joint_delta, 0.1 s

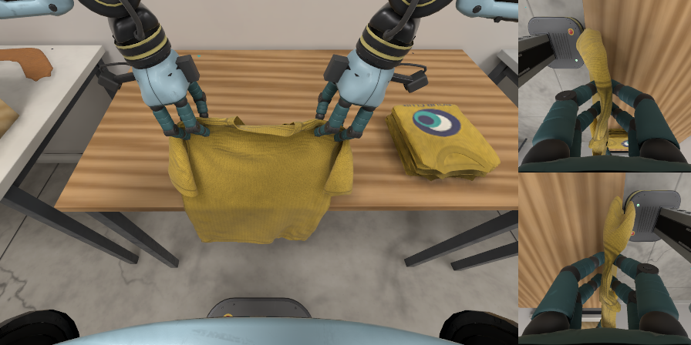R joints 134 45 -118 113 -54 75 57, 414 -124 210, 0 20 -98, -100 0 -1, 0, tips 18 -3 132, 19 11 132, -19 6 132, -19 -7 132. L joints 134 43 -117 112 -54 75 58, 415 115 210, 1 -19 -98, 100 0 1, 0, tips 19 8 131, 19 -8 133, -19 -7 132, -19 8 132. Torso joints 613. Base. Head 0 56. Camera 124 0 501, 56 0 -83, 0 -100 0

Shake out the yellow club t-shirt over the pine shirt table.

R459459496420484493462500t500528481i500459469m500462469r500539468 L459461496421483494459500t500472482i500541467m500538470r500461469 B500500500 E500500
